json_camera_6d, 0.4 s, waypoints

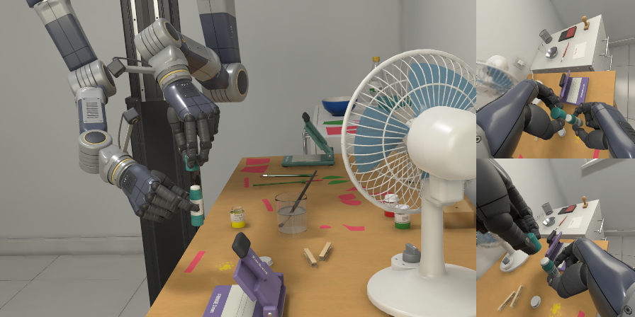R -83 84 1088, 90 41 14, 5 22 -97, 6, tips 16 34 123, 16 64 124, 6 45 63, -10 42 56, -22 42 51. L -84 0 1065, 8 97 22, -56 -15 82, 15, tips 15 -31 124, 24 -60 125, 7 -62 125, -10 -43 56, -22 -41 51. Camera 462, -8 -97 -22
{"right": {"position": [-0.083, 0.084, 1.088], "rotation": [0.432, -0.883, -0.182, 0.048, 0.224, -0.973], "gripper": 0.006, "thumb": [0.016, 0.034, 0.123], "index": [0.016, 0.064, 0.124], "middle": [0.006, 0.045, 0.063], "ring": [-0.010, 0.042, 0.056], "little": [-0.022, 0.042, 0.051]}, "left": {"position": [-0.084, 0.000, 1.065], "rotation": [-0.826, 0.188, -0.531, -0.558, -0.145, 0.817], "gripper": 0.015, "thumb": [0.015, -0.031, 0.124], "index": [0.024, -0.060, 0.125], "middle": [0.007, -0.062, 0.125], "ring": [-0.010, -0.043, 0.056], "little": [-0.022, -0.041, 0.051]}}

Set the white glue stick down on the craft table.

{"right": {"position": [-0.082, 0.084, 1.089], "rotation": [0.431, -0.884, -0.182, 0.048, 0.224, -0.973], "gripper": 0.000, "thumb": [0.021, 0.071, 0.101], "index": [0.024, 0.023, 0.101], "middle": [0.006, 0.045, 0.062], "ring": [-0.011, 0.042, 0.057], "little": [-0.022, 0.042, 0.051]}, "left": {"position": [-0.082, 0.000, 1.065], "rotation": [-0.821, 0.190, -0.538, -0.565, -0.145, 0.812], "gripper": 0.000, "thumb": [0.016, -0.051, 0.117], "index": [0.022, -0.051, 0.121], "middle": [0.006, -0.051, 0.120], "ring": [-0.010, -0.044, 0.055], "little": [-0.021, -0.041, 0.052]}}
